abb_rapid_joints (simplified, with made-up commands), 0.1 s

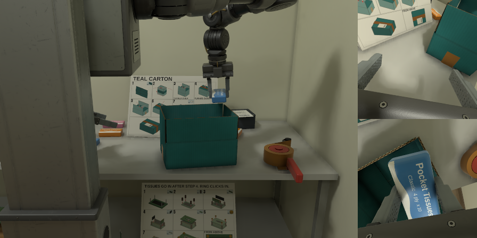R joints 100 62 -115 118 -75 -9 -29, 428 -434 247, 6 -8 -99, -12 -99 7, 52. L joints 53 30 -123 114 36 -30 -135, 402 -7 153, 49 -77 -41, -84 -54 0, 110. Torso joints 874. Base. Camera -759 -289 517, 96 1 -30, 1 -100 -1
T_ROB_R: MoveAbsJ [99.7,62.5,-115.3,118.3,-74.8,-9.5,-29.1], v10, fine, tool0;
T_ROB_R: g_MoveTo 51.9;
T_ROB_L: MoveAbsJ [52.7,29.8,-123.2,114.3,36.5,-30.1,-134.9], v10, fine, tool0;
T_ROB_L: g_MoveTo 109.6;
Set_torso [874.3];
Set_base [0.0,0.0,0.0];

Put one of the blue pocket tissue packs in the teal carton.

T_ROB_R: MoveAbsJ [100.3,53.3,-122.1,127.3,-75.6,-13.6,-22.2], v400, fine, tool0;
T_ROB_R: g_MoveTo 38.0;
T_ROB_L: MoveAbsJ [52.7,29.7,-123.1,114.3,36.5,-30.2,-134.9], v20, fine, tool0;
